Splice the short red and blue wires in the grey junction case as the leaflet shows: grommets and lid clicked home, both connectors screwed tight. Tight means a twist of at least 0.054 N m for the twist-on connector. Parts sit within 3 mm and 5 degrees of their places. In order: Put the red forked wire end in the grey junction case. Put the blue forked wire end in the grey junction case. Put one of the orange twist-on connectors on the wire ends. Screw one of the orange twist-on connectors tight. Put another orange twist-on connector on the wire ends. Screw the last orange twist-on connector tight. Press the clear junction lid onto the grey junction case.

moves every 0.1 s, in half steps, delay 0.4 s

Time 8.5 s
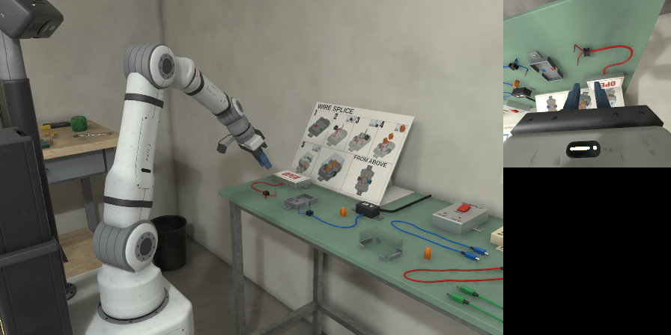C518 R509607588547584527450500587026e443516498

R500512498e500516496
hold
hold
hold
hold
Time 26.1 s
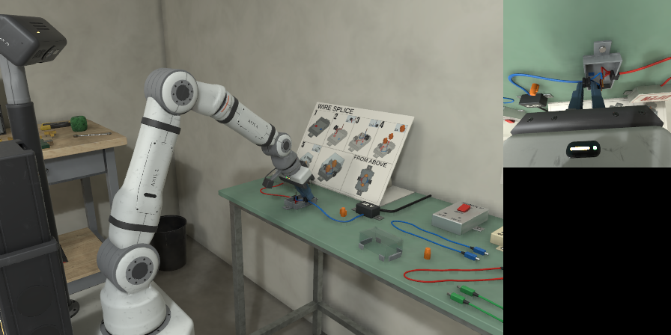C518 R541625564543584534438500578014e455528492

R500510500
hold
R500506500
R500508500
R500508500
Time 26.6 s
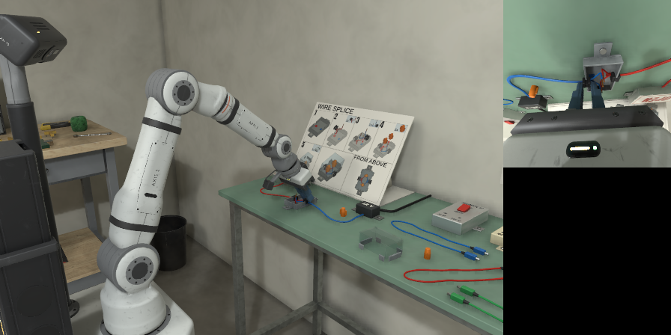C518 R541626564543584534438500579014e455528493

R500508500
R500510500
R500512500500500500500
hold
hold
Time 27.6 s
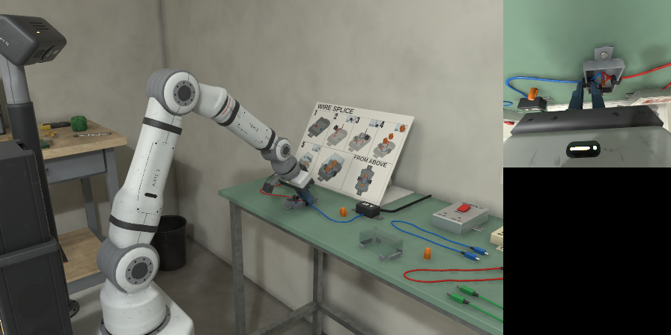C518 R541628564544583535438500579014e456529493

hold
hold
hold
hold
R500504502
R500510502
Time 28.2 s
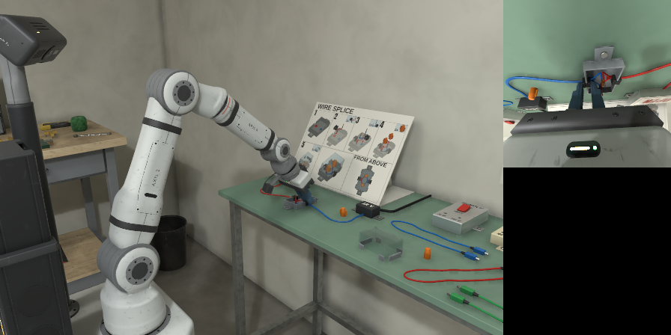C518 R541628564545582535438500579014e456529493

R500514502
R500520502
R502524502
R502528502
R502532502
R502536502
R502504502500500500500
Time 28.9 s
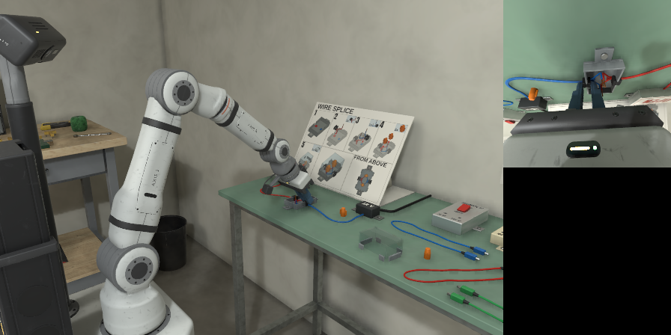C518 R541628564545582535438500579014e456529493

R502504502498500502500
hold
hold
R502504502498500502500
hold
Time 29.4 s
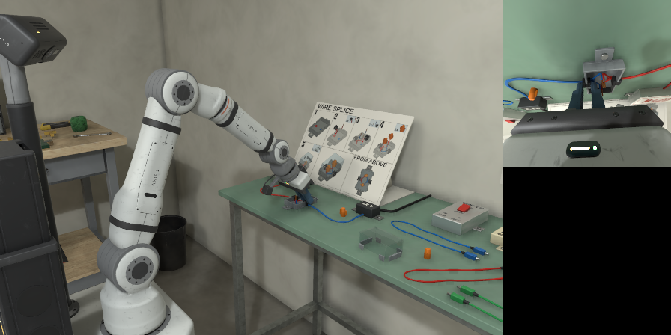C518 R541628564546581536438500579014e455528492

hold
R502502502498500502500
R502500502
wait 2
R500500500500500500500
hold
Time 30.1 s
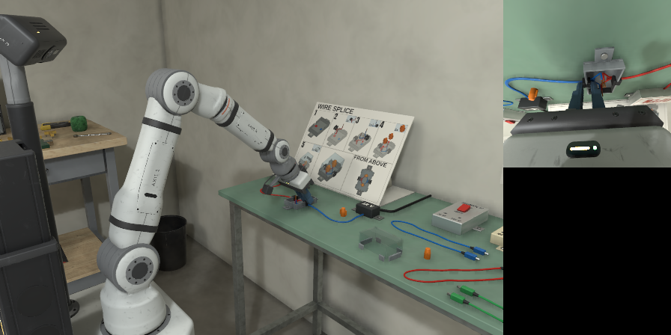C518 R541628564545582535438500579014e455528493

hold
hold
R500500500500500500510
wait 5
R500486500498500502500
R502468500
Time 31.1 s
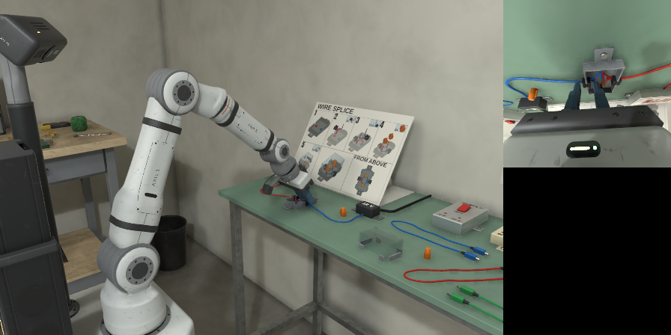C518 R541628564545582535438500579024e455528493

R502450500
R504442496500498500500
R514448480496494502500
R530462461492490505508
R546482441488484505500
R557496426487478507500
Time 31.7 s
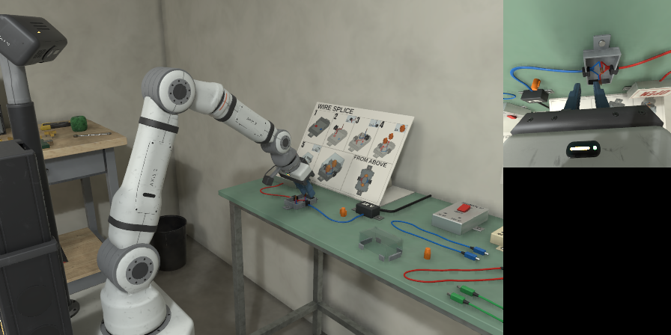C518 R541620564544583535438500579024e453527491

R562502417485478510500
R563502415483478508500
R561502415483478508500
R563502415483478510500
R563502415483478510500
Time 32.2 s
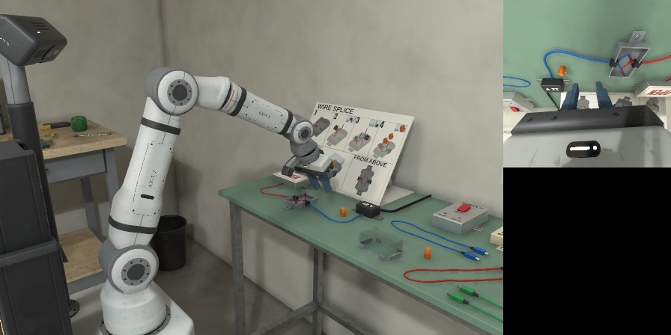C518 R552614550535588532428503569032e456527486

R563502413483478508500
R563502413483478508500
R563502413483478508500
R563502415485478508500
R563500413485478508500
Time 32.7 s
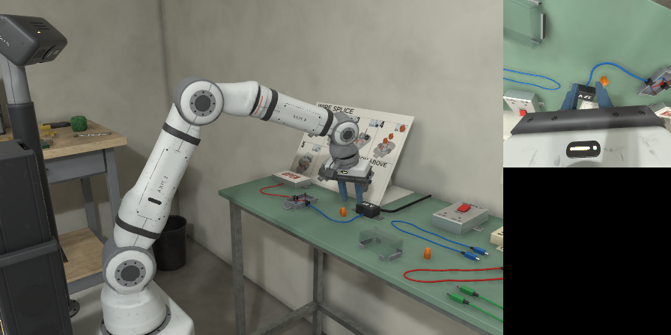C518 R569614526520595524414505551032e471532483

R563502413483478508500
R563502415483478508500
R560504417483478510500
R556508422485480508500
R544520441488484505500
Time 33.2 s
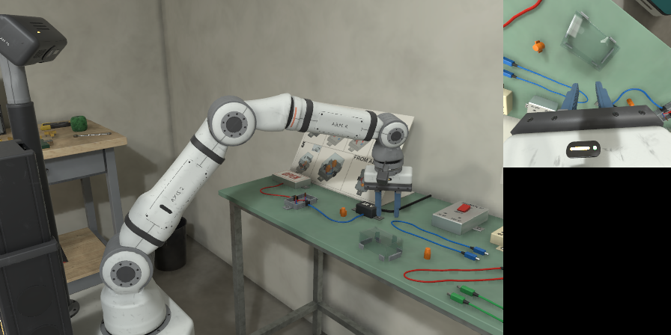C518 R587614502508599513405504530032e489543479

R528528461492490503500
R514532480
R505528493498498500500
R500516500
hold
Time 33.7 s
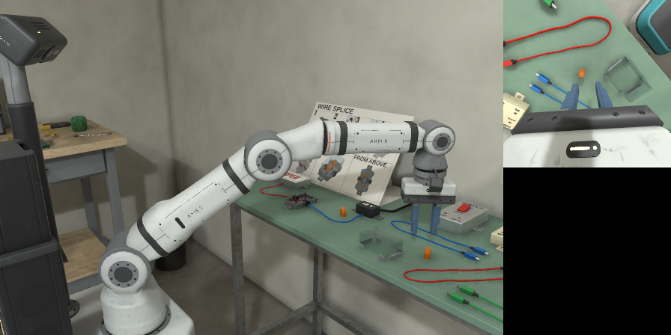C518 R601617482500600501401499512032e507562474

hold
hold
hold
hold
hold
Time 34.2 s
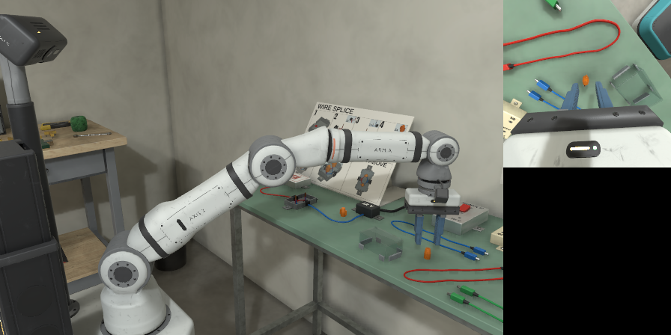C518 R602622481499600499401499511032e510565474

R504510496500502500500
R505522493502504498500
R504532496
R500532498
R500526500
R500516500
R500506500
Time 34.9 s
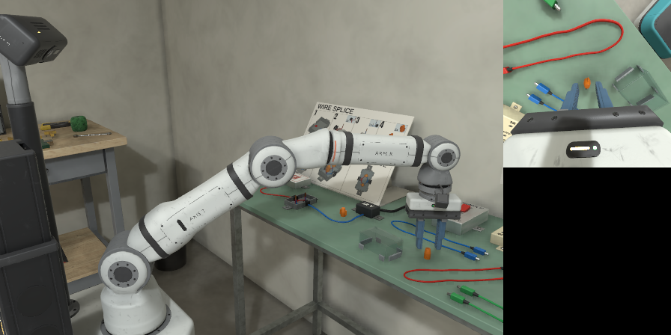C518 R603625480500600500401500512032e510565473

hold
hold
R500500500500500500479
hold
hold
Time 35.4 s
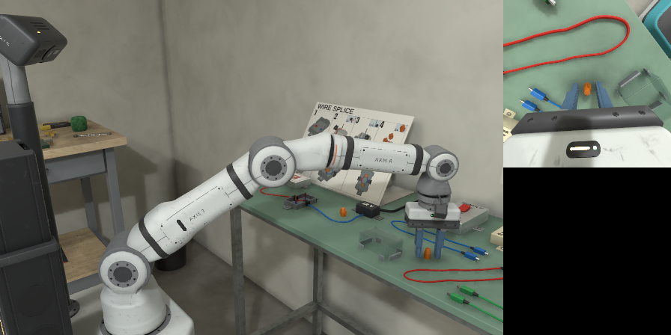C518 R603631480500600500401500512032e510565473

R500498500
hold
hold
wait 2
R500484500
R498466500
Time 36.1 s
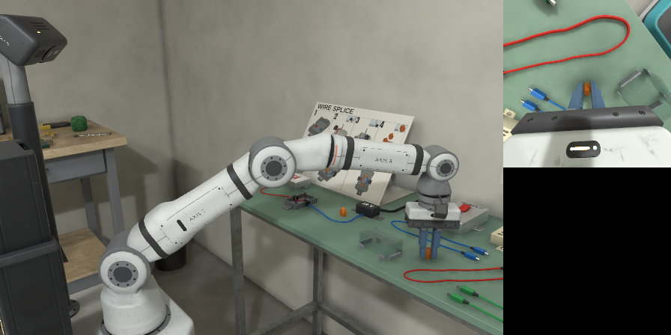C518 R603631480500600500401500512014e510565473

R496450502
R495442507500498500500
R482448524500494500500
R468462544500490500500
R453480567500484500500
R442494583500480502500
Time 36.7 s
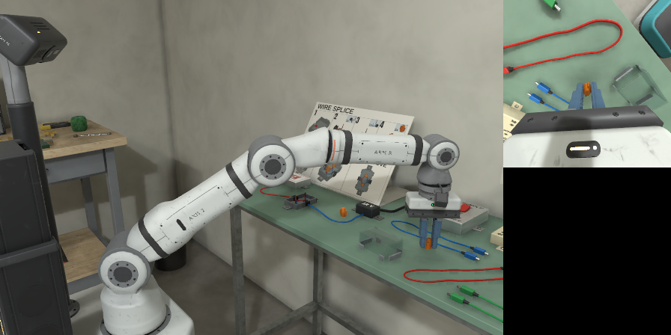C518 R602623480500600500401500512014e509565473

R437500589500480502500
R435500591500480500500
R435498591500480500500
R435498589500478500500
R437500589500478500500
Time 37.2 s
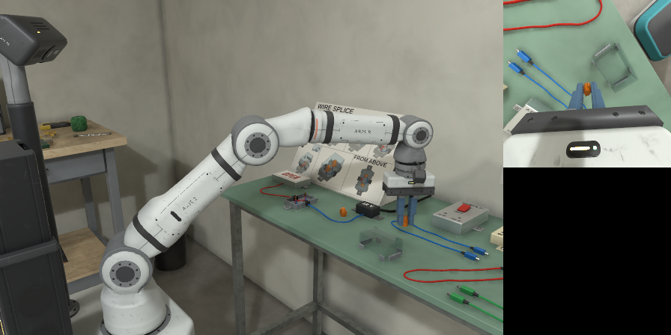C518 R591616497500600500400500499014e501555479

R437500591500480500500
R437500591500480502500
R437498589502480502500
R435498589502480502500
R435498589500478500500
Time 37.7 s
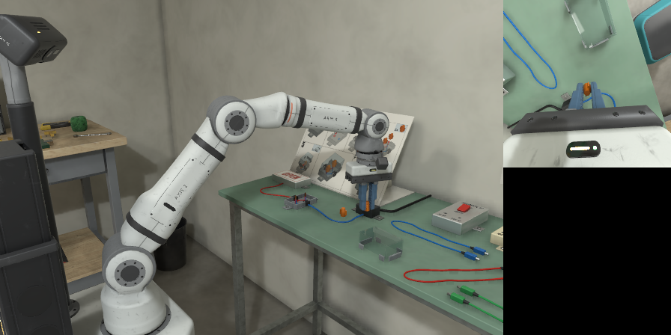C518 R573616522501600499402500479014e488545489

R437500589500478500500
R437500589500480500500
R437500589500480500500
R439502587502480502500
R449510572502484502500
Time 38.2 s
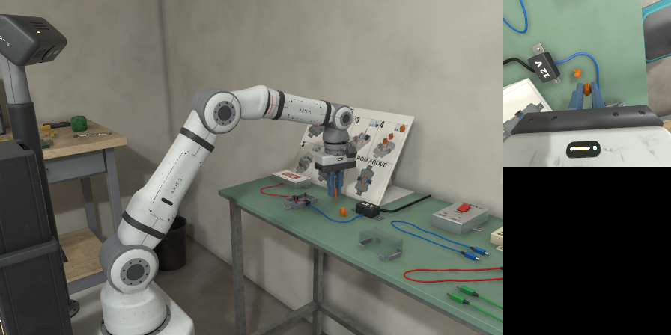C518 R556616547500600499408500460014e478541498

R463516552500488500500
R479520528500492500500
R491518511
R498510502
hold
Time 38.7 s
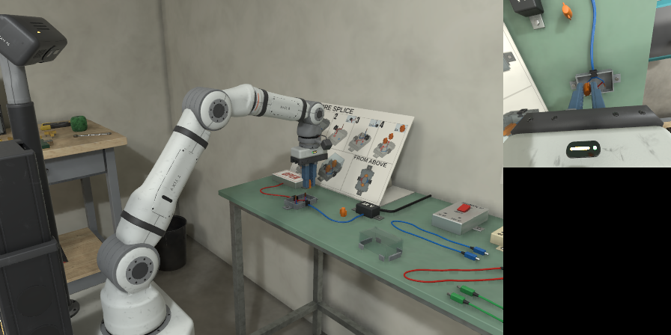C518 R541617569500600500417500445014e472541507

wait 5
R502502500
R504506500
R504510502
R502510502
R500510500
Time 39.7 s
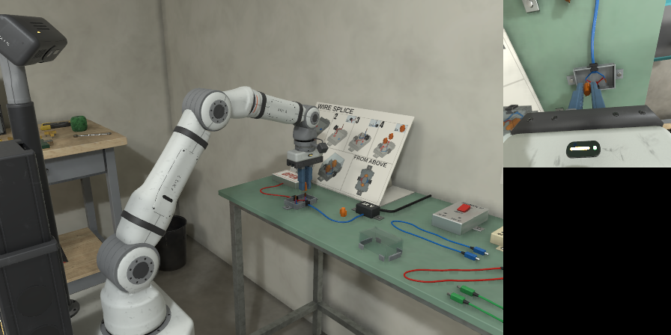C518 R539620571500600500418500443014e472542510

R500512498
R500512498
R500512500
R500500500
hold
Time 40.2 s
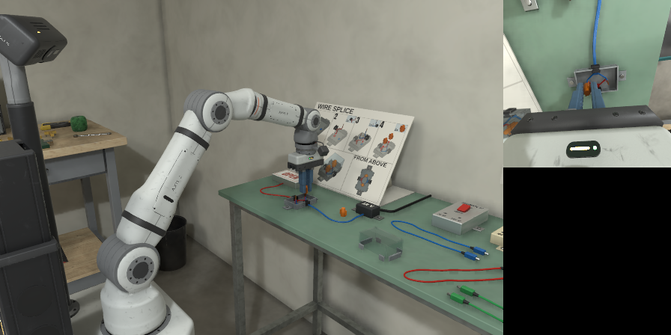C518 R540623572500600500418500443014e473543510

hold
hold
hold
hold
R500500500500508500500
R500500500502544500500
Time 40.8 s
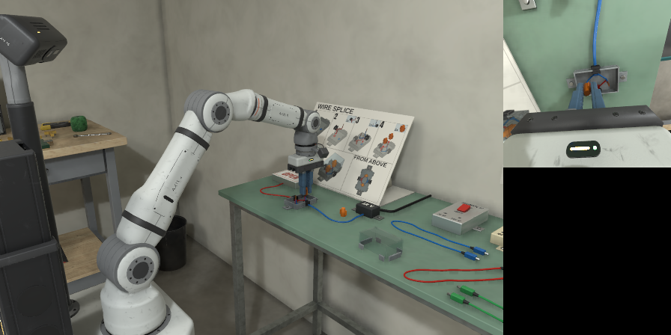C518 R540624572500600500418500443014e473543510

R500500500502584500500
R500500500500602500500
R500500500500604500500
R500500500500604500500
R500500500500604502500
R500500500500604502500
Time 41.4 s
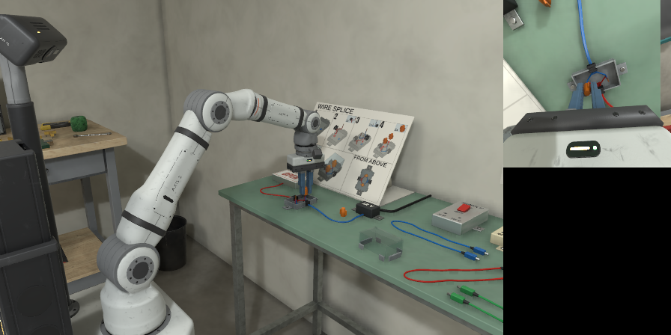C518 R539624571500600500404500472014e473543510

R502500500500604500500
R502500500500604500500
R502500500502604500500
R502500500502604500500
R502498500500604500500
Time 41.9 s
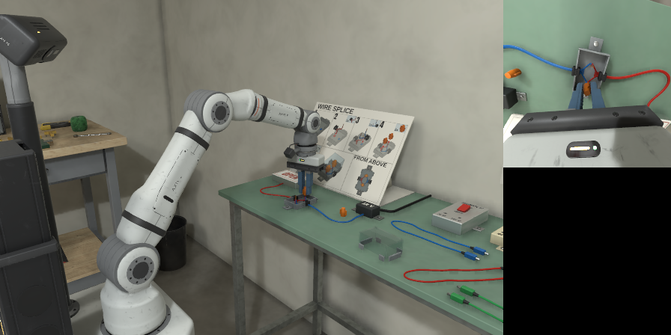C518 R539624572500600500424500565014e473543510

R502498500500606500500
R502498500500606500500
R502498500500604500500
R502498498500604500500
R502498498500604500500
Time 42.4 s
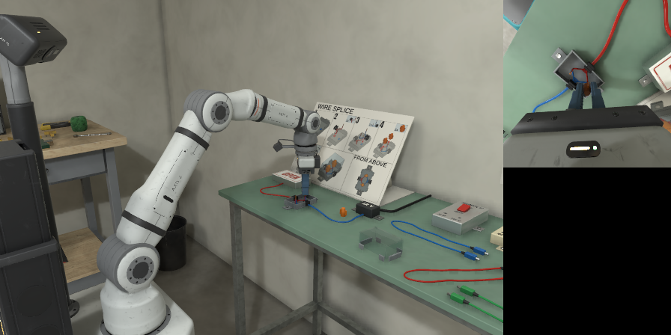C518 R539624572500600500513500599014e473543510

R502498498500604500500
R502498498500604500500
R502498498500604500500
R502498498500604500500
R502498498500598500514
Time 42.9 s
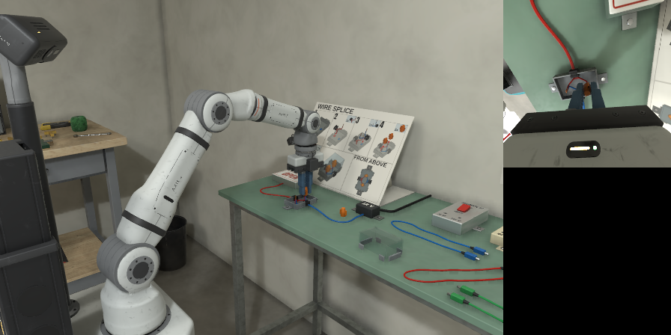C518 R539624572500600500590500543014e473543510

R502498498500562500500
hold
hold
R500500500500492500500
R498500498500456498500
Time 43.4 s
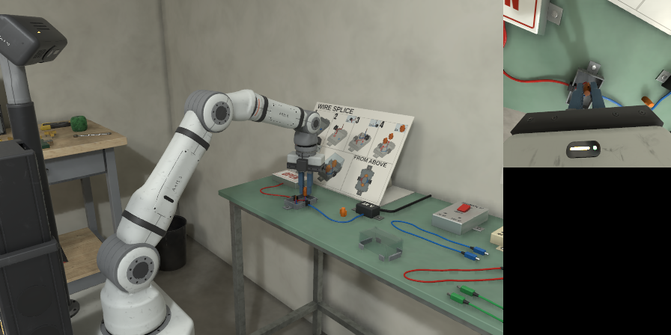C518 R539624572500600500587500450014e473543510

R498500498500418498500
R498500500500400500500
R500500500498398500500
R500500500500398500500
R500498500500398500500
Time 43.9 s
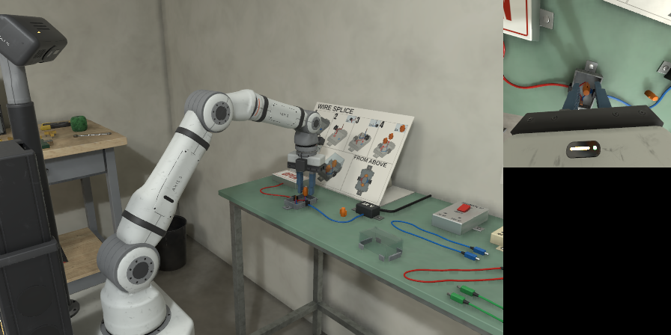C518 R540624572500600500585500448028e473543510

R500500498500398500500
R500500500500396500500
R500500500500396498500
R500500500500398498500
R498498500500398500500
